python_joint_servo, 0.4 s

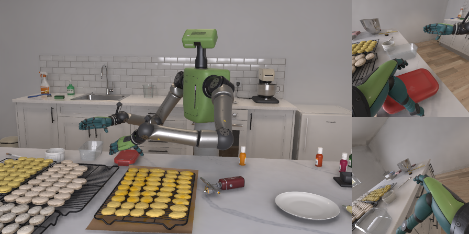R joints 20 28 -27 104 8 -28 94, 645 -120 93, 53 77 -34, 85 -49 21, 96, tips 15 -29 113, 21 122 114, 4 123 115, -13 123 111, -29 119 91. L joints 34 49 -35 94 96 -58 -6, 538 190 37, -22 -53 -82, -84 53 -11, 96, tips 15 24 117, 21 -117 118, 4 -117 119, -12 -118 115, -28 -115 94. Camera 937 1646 512, -40 -90 -20, -91 40 1
right.servo_j([0.350, 0.497, -0.474, 1.809, 0.145, -0.495, 1.647])
right.gripper.move(0.096)
right.move_thumb(0.015, -0.029, 0.113)
right.move_index(0.021, 0.122, 0.114)
right.move_middle(0.004, 0.123, 0.115)
right.move_ring(-0.013, 0.123, 0.111)
right.move_little(-0.029, 0.119, 0.091)
left.servo_j([0.593, 0.860, -0.607, 1.638, 1.671, -1.014, -0.100])
left.gripper.move(0.096)
left.move_thumb(0.015, 0.024, 0.117)
left.move_index(0.021, -0.117, 0.118)
left.move_middle(0.004, -0.117, 0.119)
left.move_ring(-0.012, -0.118, 0.115)
left.move_little(-0.028, -0.115, 0.094)

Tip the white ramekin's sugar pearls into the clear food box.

right.move_thumb(0.015, -0.029, 0.114)
right.move_middle(0.004, 0.122, 0.115)
left.servo_j([0.714, 0.854, -0.604, 1.672, 1.610, -1.046, 0.098])
left.gripper.move(0.095)
left.move_index(0.021, -0.117, 0.117)
left.move_middle(0.004, -0.118, 0.119)
left.move_little(-0.028, -0.114, 0.095)
